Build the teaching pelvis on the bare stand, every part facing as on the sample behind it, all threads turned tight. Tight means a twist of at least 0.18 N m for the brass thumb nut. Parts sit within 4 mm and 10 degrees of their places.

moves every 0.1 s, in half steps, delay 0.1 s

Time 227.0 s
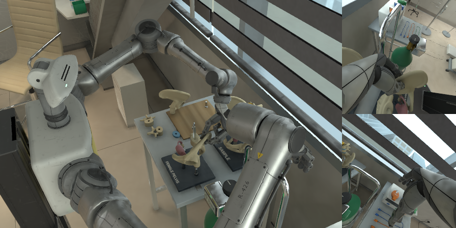C539 R555659390500600500593500537103t509490633i525612635m507613635r489613631e494654318 L519719480428565474434449555003t517461634i526442635m507442635r489453560e468647555

Lt502479492
Lt501479492
L497498501t501479492
Lt501479492
Lt501479492
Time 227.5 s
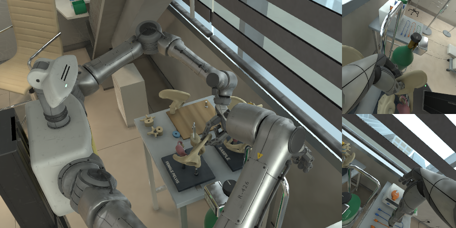C539 R555659390500600500593500537103t509490633i525612635m507613635r489613631e494654318 L519720481429565474434449555003t517461634i526442635m507443634r489453560e468648555

Lt501479492
Lt501479492
Lt501479492
Lt501479492
L497504501499496504500t501479492
L499508502498494506500t501479492
L498508503498496506500t501479492
Lt501479492
L497502501t501479492
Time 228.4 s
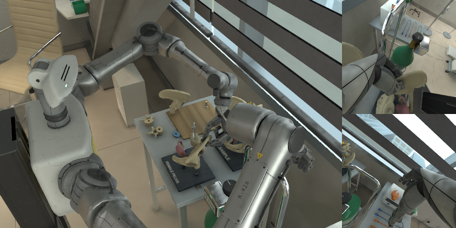C539 R555659390500600500593500537103t509490633i525612635m507613635r489613631e494654318 L519722481427563472434447554003t517461634i526442635m507443634r489453560e469649555

L497506501t501479492
L497510501t501479492
L496510502t500479492
L496510502t500479492
L496508502t500479492
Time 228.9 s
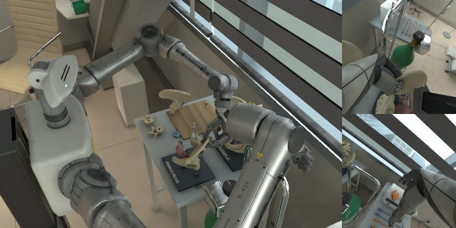C539 R555659390500600500593500537103t509490633i525612635m507613635r489613631e494654318 L519724481427562472434447554003t517461634i526442635m507443634r489453560e469651555

L497504501t500479492
Lt500479492
Lt500479492
Lt500479492
Lt500479492
Lt500479492i497512495
L497500501t500479492
L497506501t500479492
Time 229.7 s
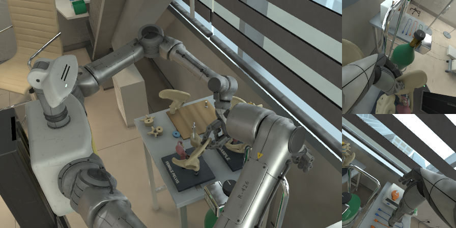C539 R555659390500600500593500537103t509490633i525612635m507613635r489613631e494654318 L519725481427562472434447554003t517461634i525442635m507443634r489453560e469652555

L497514501t500479492
L496518502t500479492
L497518501t500479492
L497516501t499479492
L497512501t499479492e508508491
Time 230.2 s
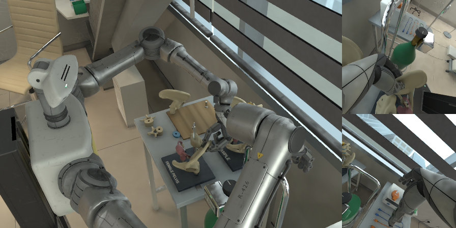C539 R555659390500600500593500537103t509490633i525612635m507613635r489613631e494654318 L519730481427562472434447554003t517461634i525442635m507443634r489453560e470655555

L496506502t499479492
Lt499479492
Lt499479492
Lt499479493
Lt499479493
Lt499479492i498511496
Lt499484494i499509497m499507497
L497500501t500495498i500503499m500502499
Lt500501500i499500500m501500500
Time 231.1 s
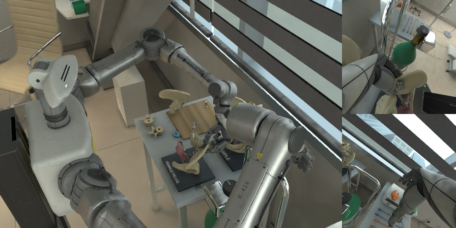C539 R555659390500600500593500537103t509490633i525612635m507613635r489613631e494655318 L519731481427562472434447554005t516463634i526442636m507443635r489453560e470655554

Li499499500m500499500
Li499499500
Lt500500499i500499500m500499500
Lt500502500i500497500m500497500
Lt499506500i500492500m500490500r500501503
Lt499509500i500489499m500488500r500501506
Lt498510500i501488500m500488501r500501506
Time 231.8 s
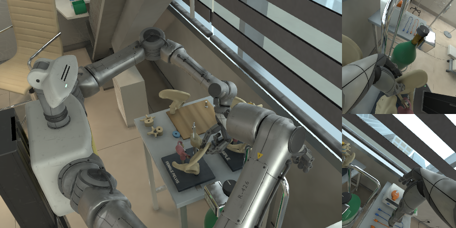C539 R555659390500600500593500537103t509490633i525612635m507613635r489613631e494655318 L519731481427562472434447554013t516466634i525437636m507437635r489454561e470655554

Li501490500m500491501r500501505
Lt500503500r500502504
Li500498500r500502504
hold
hold
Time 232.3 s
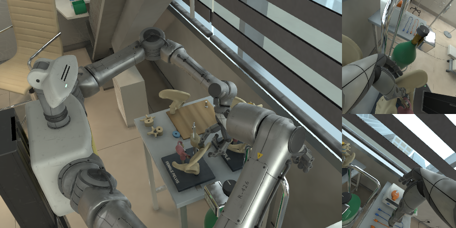C539 R555659390500600500593500537103t509490633i525612635m507613635r489613631e494655318 L519731481427562472434447554036t514476634i526423635m507423636r489457571e470655554

hold
L513484506
L530470513t500501500i500498500m500498500
L541460518501500498500
L538460523501504498500
L519460540507518497500t500501500
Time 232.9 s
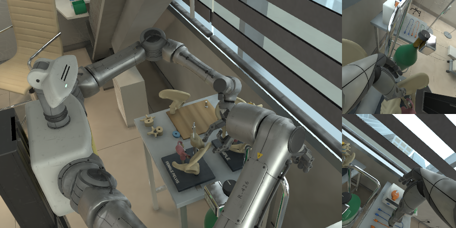C539 R555659390500600500593500537103t509490633i525612635m507613635r489613631e494655318 L525725483427563472434447553039t514476634i526422636m507422636r489457571e472654552

L496462563512532496500e506482485
L473462583517544492500e498470496
L457462596519554489500e484468513
L442468601521560487500e472468527
L433476602519560486500e460464538
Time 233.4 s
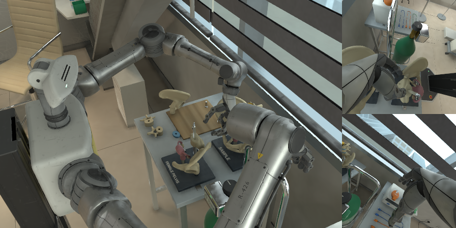C539 R555659390500600500593500537103t509490633i525612635m507613635r489613631e494654318 L522716503428569506451443566040t514477634i526421636m507421636r489457571e468647554

L429484602517560485500
L424490601517560482500
L422496602513562480500
L419502602510564478500e412480569
L421508603508564477500
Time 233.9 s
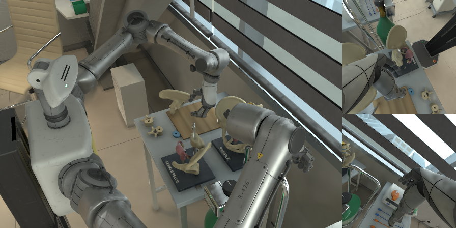C539 R555659390500600500593500537103t509490633i525612635m507613635r489613631e494654318 L505714531454575548480439577040t514477634i526421636m507421636r489457571e449640571

L422512604507564476500
L426518607502564475500
L431522606501562474500e363518567
L442524596498556477500e372518551
L457522582496548481500e393518534
